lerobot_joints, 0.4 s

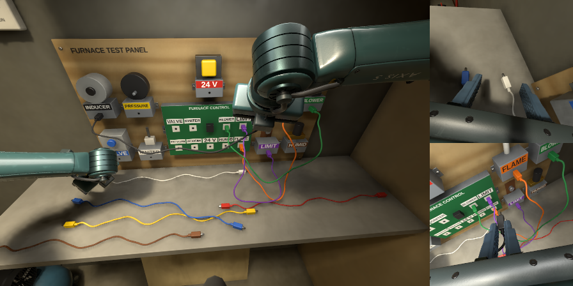R joints 123 31 -99 120 -106 90 -79, 470 -103 291, 70 -14 -70, -22 -98 -2, 12. L joints 100 53 -124 105 -135 83 -48, 512 399 49, 39 61 -70, 90 -43 13, 67. Torso joints 384. Base. Head 0 35. Camera 117 0 478, 81 0 -58, 0 -100 0
{"right_j1.pos": 123.4, "right_j2.pos": 30.8, "right_j3.pos": -98.8, "right_j4.pos": 119.8, "right_j5.pos": -105.7, "right_j6.pos": 90.4, "right_j7.pos": -79.4, "right_grip.pos": 11, "left_j1.pos": 99.5, "left_j2.pos": 53.1, "left_j3.pos": -124.3, "left_j4.pos": 105.4, "left_j5.pos": -134.8, "left_j6.pos": 83.4, "left_j7.pos": -48.1, "left_grip.pos": 61, "t1.pos": 383.9, "forward.pos": 0.0, "left.pos": 0.0, "turn_left.pos": 0.0, "pan.pos": 0.0, "tilt.pos": 35.4}

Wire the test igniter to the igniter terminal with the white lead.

{"right_j1.pos": 123.7, "right_j2.pos": 30.7, "right_j3.pos": -99.1, "right_j4.pos": 119.8, "right_j5.pos": -105.7, "right_j6.pos": 90.2, "right_j7.pos": -79.3, "right_grip.pos": 0, "left_j1.pos": 96.0, "left_j2.pos": 50.5, "left_j3.pos": -124.2, "left_j4.pos": 99.1, "left_j5.pos": -133.8, "left_j6.pos": 82.5, "left_j7.pos": -49.0, "left_grip.pos": 61, "t1.pos": 384.8, "forward.pos": 0.0, "left.pos": 0.0, "turn_left.pos": 0.0, "pan.pos": 0.0, "tilt.pos": 35.4}
